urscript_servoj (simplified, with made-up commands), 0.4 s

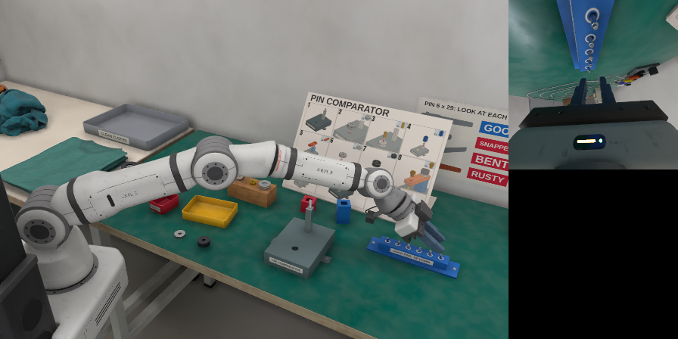R joints 75 67 40 -28 28 49, 245 -893 69, -3 -76 -65, 97 -18 17, 24. Torso joints 391. Camera -673 -610 746, 86 16 -49, 18 -98 0
servoj([1.3118, 1.1679, 0.6895, -0.4895, 0.4965, 0.8584])
rq_move(199)
set_torso([0.391])

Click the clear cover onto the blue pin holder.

servoj([1.2462, 0.9968, 0.8505, -0.3926, 0.6116, 1.0086])
rq_move(113)
